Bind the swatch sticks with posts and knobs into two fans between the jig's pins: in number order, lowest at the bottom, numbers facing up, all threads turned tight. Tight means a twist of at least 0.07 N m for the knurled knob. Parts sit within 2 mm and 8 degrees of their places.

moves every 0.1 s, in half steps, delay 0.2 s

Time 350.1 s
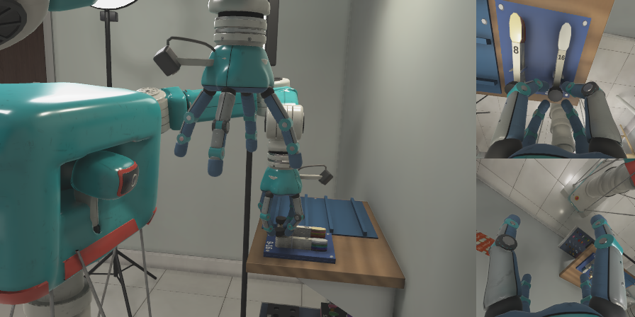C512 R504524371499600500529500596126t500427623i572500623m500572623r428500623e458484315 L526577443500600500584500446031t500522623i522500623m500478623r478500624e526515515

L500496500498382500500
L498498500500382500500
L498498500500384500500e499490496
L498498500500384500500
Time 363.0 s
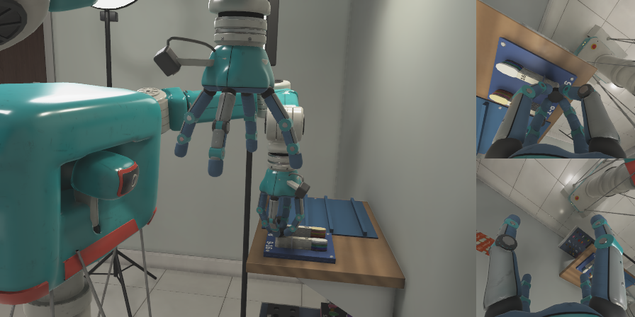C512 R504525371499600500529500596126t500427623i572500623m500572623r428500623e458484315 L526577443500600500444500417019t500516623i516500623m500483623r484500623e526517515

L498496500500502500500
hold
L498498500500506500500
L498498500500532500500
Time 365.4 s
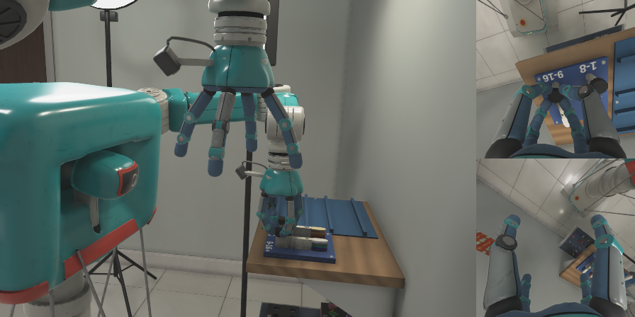C512 R504525371499600500529500596126t500427623i572500623m500572623r428500623e458484315 L526577443500600500465500594020t500516623i516500623m500483623r483500624e526519515

L498498500500538500500
hold
hold
hold
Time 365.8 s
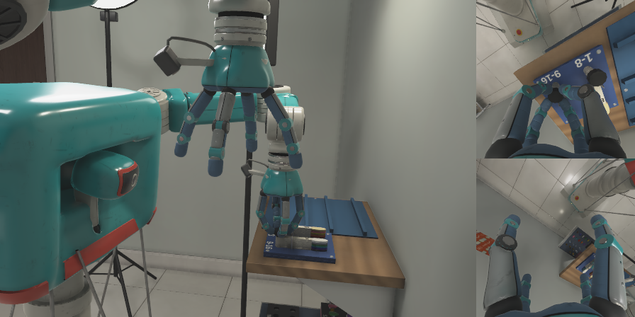C512 R504525371499600500529500596126t500427623i572500623m500572623r428500623e458484315 L526578443500600500490500600019t500516623i516500623m500483623r483500624e526519515

Li495500498m499505498
Lt500499500i498500499m500502499r503500499
L498496500500498500500t500501500i501500500m500499500r499500500
L498496500500492500500t500502500i502500500m500498500r498500500
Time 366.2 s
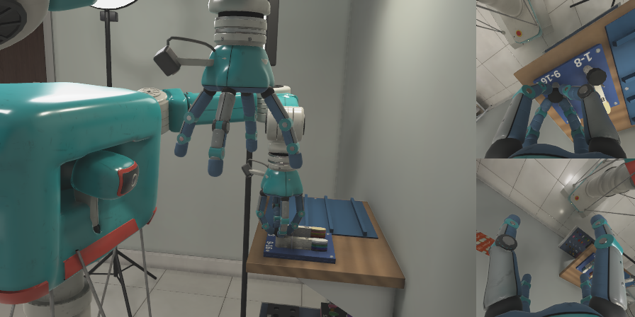C512 R504525371499600500529500596126t500427623i572500623m500572623r428500623e458484315 L526578443500600500490500599020t500516623i516500623m500483623r483500624e526519515

L498496500500474498500t500503500i503500500m500497500r497500500
L498494500500454498500t500504500i504500500m500496500r496500500
L498494500500430500500t500504500i505500500r496500500e500488498
L500494500498410500500
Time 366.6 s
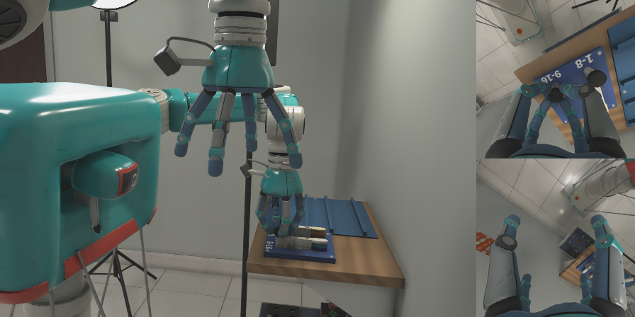C512 R504525371499600500529500596126t500427623i572500623m500572623r428500623e458484315 L526577443500600500477500597024t500518623i518500623m500481623r481500624e526519515

L500496500498400500500
L498496500500398500500
L498498500500398500500r500500499
L498498500500398500500
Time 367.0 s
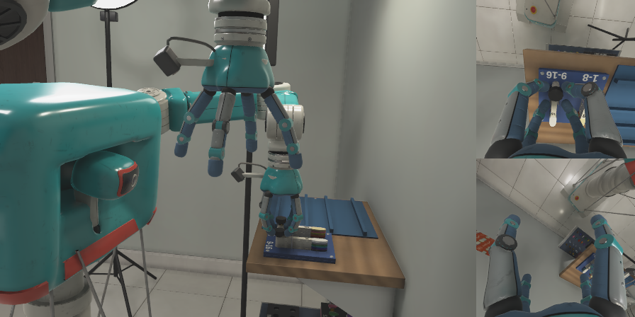C512 R504525371499600500529500596126t500427623i572500623m500572623r428500623e458484315 L526577443500600500421500562031t500522623i522500623m500478623r478500624e526517515

L498500500498398500500
L498500500498404498500
L498498500500440498500e500492500
L498498500500478500500
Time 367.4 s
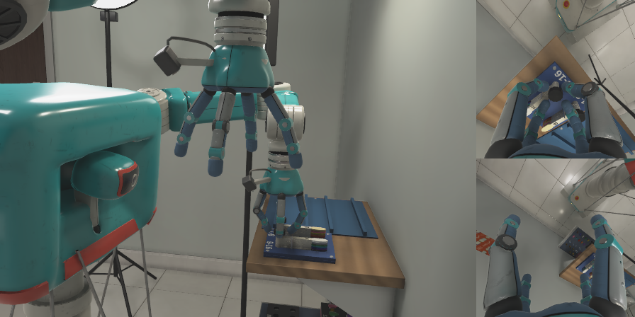C512 R504525371499600500529500596126t500427623i572500623m500572623r428500623e458484315 L526577443500600500400500491031t500522623i523500623m500478623r478500623e526518515

hold
hold
Lt500495500i495500500m500504500r503500500
Li494500500m500505500r504500500
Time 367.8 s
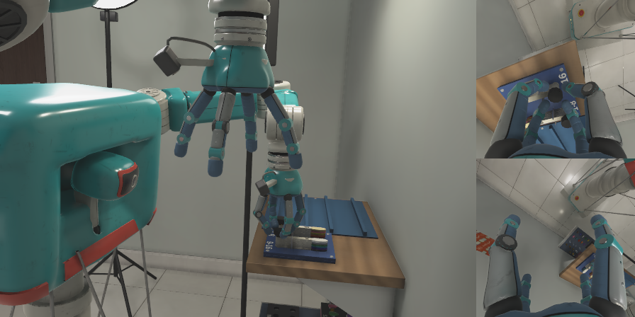C512 R504524371499600500529500596126t500427623i572500623m500572623r428500623e458484315 L526577443500600500404500473031t500522623i523500623m500478623r478500623e526517515

Lt500495500
Lt500495500i494500500m500505500r504500501
Lt500495500i494500500m500505500r504500500
Lt500499500i494500500m500501500r505500500
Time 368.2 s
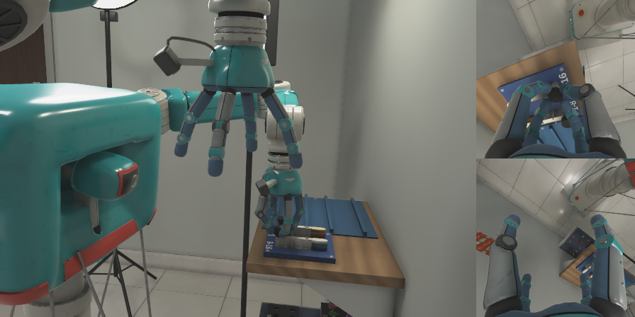C512 R504525371499600500529500596126t500427623i572500623m500572623r428500623e458484315 L526577443500600500404500473021t500517624i517500624m500482623r481500623e526517515

Lt500498499i497500499m500503499r502500499
Lt500494497i492500496m500508496r507500497
L498498500500504500500
L498498500500524500500
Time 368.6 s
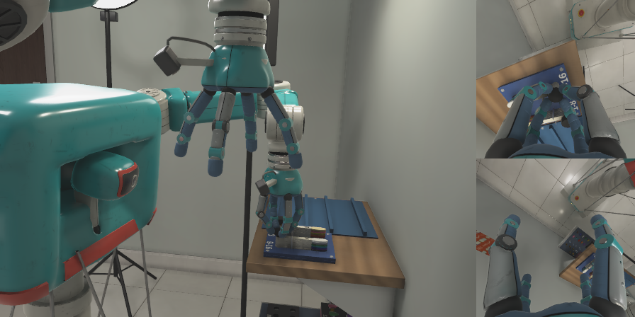C512 R504525371499600500529500596126t500427623i572500623m500572623r428500623e458484315 L526577443500600500404500473020t500516624i516500624m500483624r483500624e526517515

L498498500500546500500
L498498500502562500500
L498498500502572500500
L500498500500576500500
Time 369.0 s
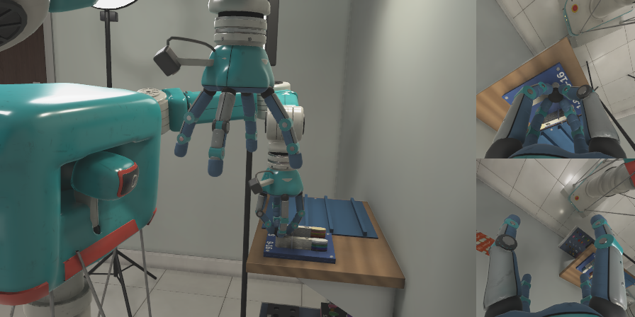C512 R504525371499600500529500596126t500427623i572500623m500572623r428500623e458484315 L526577443500600500400500503019t500515624i515500624m500483623r483500623e526517515

L500498502500572500500
L498498502500546500500
hold
L500498500500504500500
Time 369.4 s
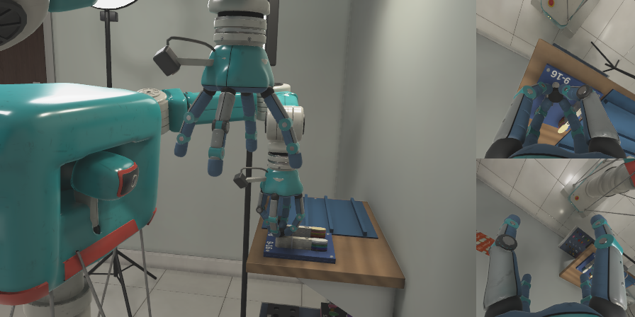C512 R504524371499600500529500596126t500427623i572500623m500572623r428500623e458484315 L526577443500600500412500548019t500515624i515500624m500483623r483500623e526518515

hold
hold
hold
hold
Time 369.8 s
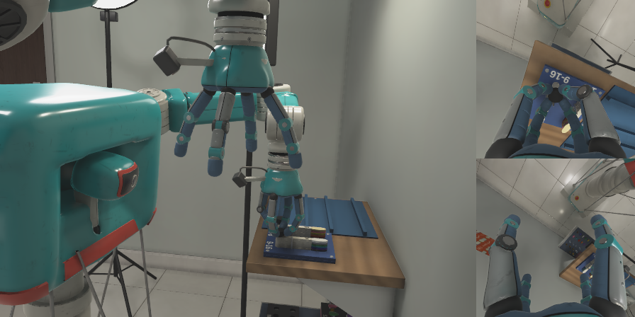C512 R504525371499600500529500596126t500427623i572500623m500572623r428500623e458484315 L526577443500600500413500549019t500515624i515500624m500483623r483500623e526518515

L498498500500528500500
L498498500500554500500e500494498
L498498500500540500500
L498498500500514500500
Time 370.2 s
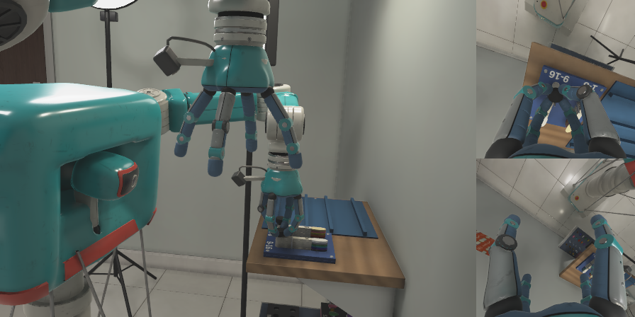C512 R504524371499600500529500596126t500427623i572500623m500572623r428500623e458484315 L526577443500600500425500566019t500515624i515500624m500483623r483500623e526518515

hold
hold
hold
hold
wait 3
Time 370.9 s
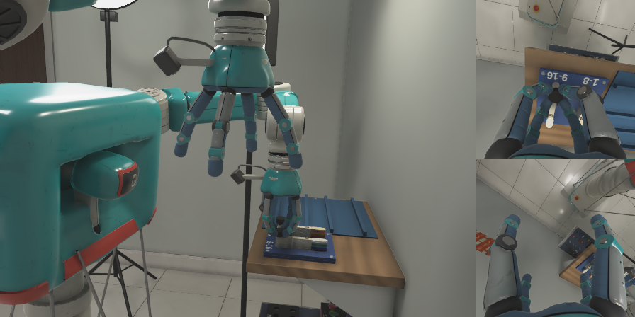C512 R504525371499600500529500596126t500427623i572500623m500572623r428500623e458484315 L526577443500600500429500570019t500515624i515500624m500483623r483500623e526517515

L500500500500530498500m500506498
L500500500500554500500
L498498500500540500500
hold
hold
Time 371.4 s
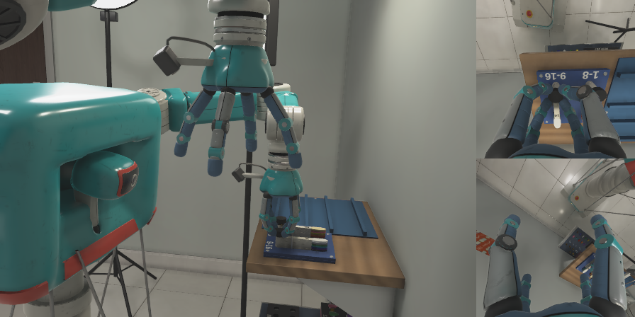C512 R504524371499600500529500596126t500427623i572500623m500572623r428500623e458484315 L526577443500600500448500586019t500515624i515500624m500483623r483500623e526518515

hold
L498500500500506500500
L498498500502530500500
L500498500502550500500
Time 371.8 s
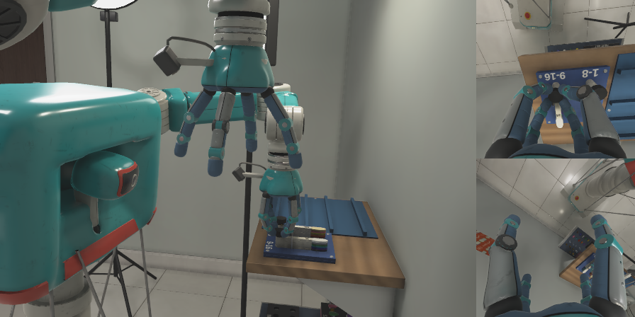C512 R504525371499600500529500596126t500427623i572500623m500572623r428500623e458484315 L526577443500600500450500587019t500515624i515500624m500483623r483500623e526518515

L500500500500540500500
hold
hold
hold
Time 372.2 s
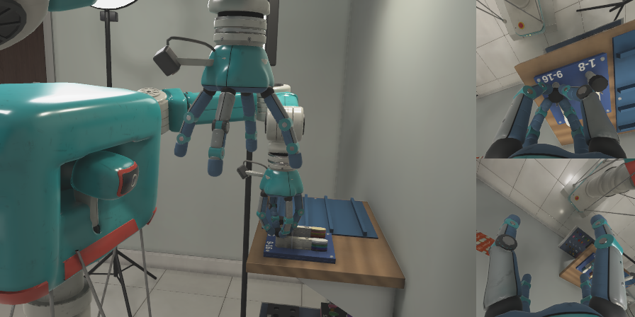C512 R504524371499600500529500596126t500427623i572500623m500572623r428500623e458484315 L526577443500600500473500596019t500515624i515500624m500483623r483500623e526519515

hold
hold
hold
L498498500500520500500
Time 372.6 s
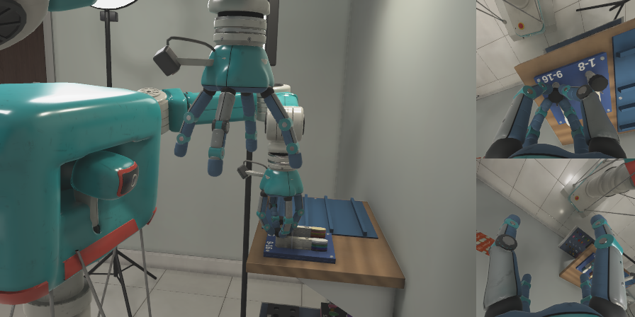C512 R504524371499600500529500596126t500427623i572500623m500572623r428500623e458484315 L526577443500600500473500596019t500515624i515500624m500483623r483500623e526519515

L498498500500536500500
L500500500500528500500
hold
hold
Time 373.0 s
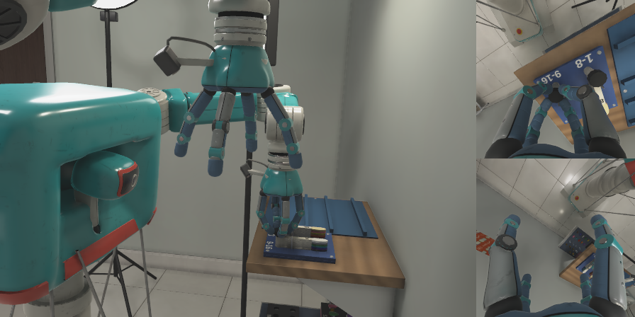C512 R504524371499600500529500596126t500427623i572500623m500572623r428500623e458484315 L526577443500600500490500599019t500515624i515500624m500483624r483500623e526519515

hold
hold
hold
hold
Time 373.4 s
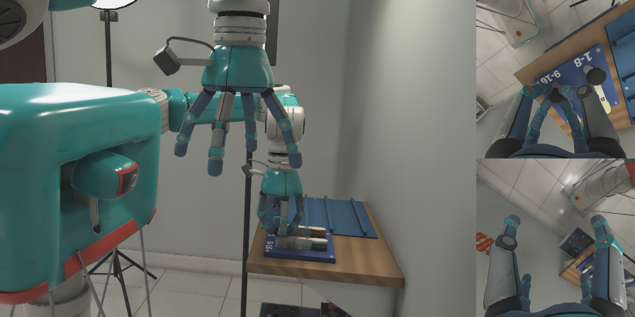C512 R504524371499600500529500596126t500427623i572500623m500572623r428500623e458484315 L526577443500600500491500600019t500515624i515500624m500483624r483500623e526519515

Lt500496498i494500497m500505498r505500498
L498498500500498500500t500498499i498500499m500502499r502500499
L498498500500496500500t500501500i501500500m500499500r499500500
L500498500500492500500t500502500i502500500m500498500r498500500
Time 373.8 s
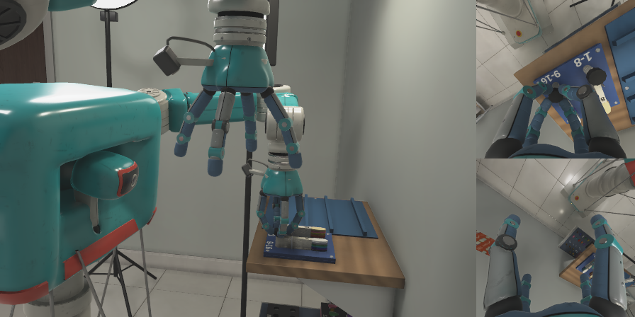C512 R504524371499600500529500596126t500427623i572500623m500572623r428500623e458484315 L526577443500600500490500600019t500516624i515500624m500483624r483500623e526519515

L500496500500474500500t500503500i503500500m500496500r497500500
L498496500500454500500t500504500i504500500m500495500r495500500
L498494500500430498500t500505500i506500500
L498494500500410498500r497500500
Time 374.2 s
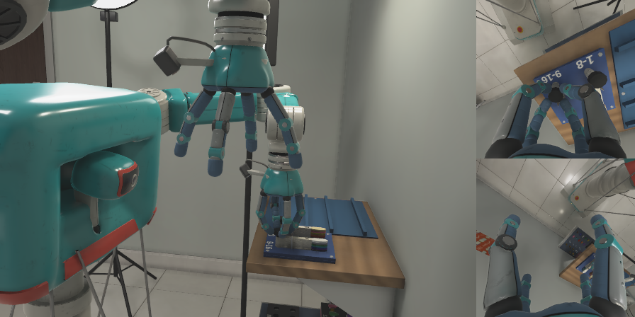C512 R504525371499600500529500596126t500427623i572500623m500572623r428500623e458484315 L526577443500600500472500596026t500519624i518500624m500480623r480500623e526519515

L498496500500400500500i503500500r499500500e500488498
L498498500498398500500
L500496500498398500500
L498498500498398500500
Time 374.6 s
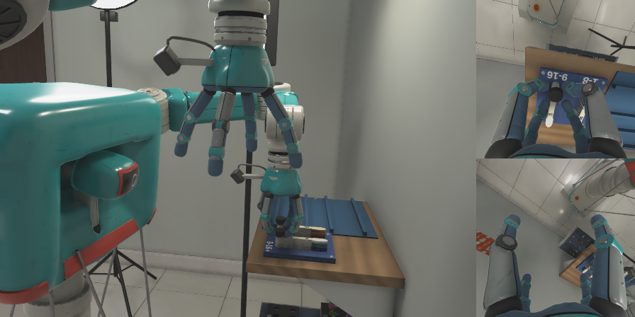C512 R504524371499600500529500596126t500427623i572500623m500572623r428500623e458484315 L526577443500600500416500554032t500522624i523500624m500477624r477500623e526517515

L498500500500398500500
L498500500500404500500
L498500500500440500500
L498498500500478498500
